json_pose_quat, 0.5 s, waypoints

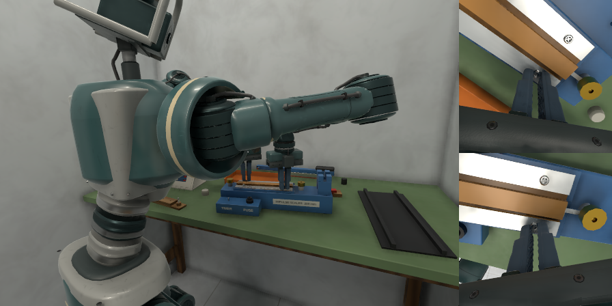R 433 -157 91, 0 0 -100, 75 -66 0, 8. L 430 1 90, 0 0 -100, -75 66 0, 8. Base. Camera -244 -515 391, 73 64 -23, 65 -76 -6
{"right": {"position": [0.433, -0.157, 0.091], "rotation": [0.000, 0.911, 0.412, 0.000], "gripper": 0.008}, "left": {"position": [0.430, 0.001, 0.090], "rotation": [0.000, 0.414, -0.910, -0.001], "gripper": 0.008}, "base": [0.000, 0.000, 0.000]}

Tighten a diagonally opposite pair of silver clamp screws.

{"right": {"position": [0.432, -0.150, 0.091], "rotation": [0.000, 0.987, -0.161, 0.000], "gripper": 0.000}, "left": {"position": [0.432, -0.007, 0.090], "rotation": [0.001, -0.157, -0.988, -0.001], "gripper": 0.000}}
